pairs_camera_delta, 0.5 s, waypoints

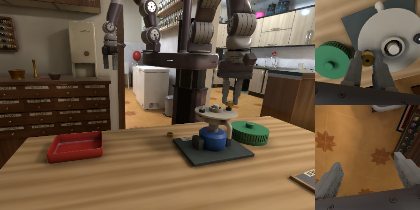R -286 -230 1063, -3 96 28, 70 22 -68, 94. L 236 -16 568, -3 96 28, -98 -9 19, 23. Base. Camera 305, 3 -96 -27

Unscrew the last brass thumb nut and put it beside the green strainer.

R: position x=+0 y=+0 z=+1 rotation rx=-0.1 ry=+0.0 rz=+0.0 | L: position x=+41 y=-24 z=-15 rotation rx=-0.8 ry=+21.5 rz=+6.1 grip=-23 | base forward=+0 left=+0 turn_left=+0.0
